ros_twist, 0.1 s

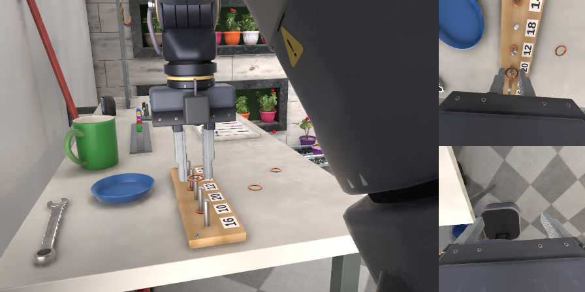R 476 -172 978, 0 0 -100, 0 -100 0, 110. L 511 258 857, 0 0 -100, 0 -100 0, 25. Camera 44 326 1030, 94 -21 -28, -22 -97 -2

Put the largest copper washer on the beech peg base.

right_twist: {linear: {x: 0.000, y: 0.000, z: 0.000}, angular: {x: 0.00, y: 0.00, z: 0.00}}
right_gripper: {position: 0.110}
left_twist: {linear: {x: 0.000, y: -0.003, z: -0.094}, angular: {x: 0.00, y: 0.00, z: 0.00}}
left_gripper: {position: 0.021}
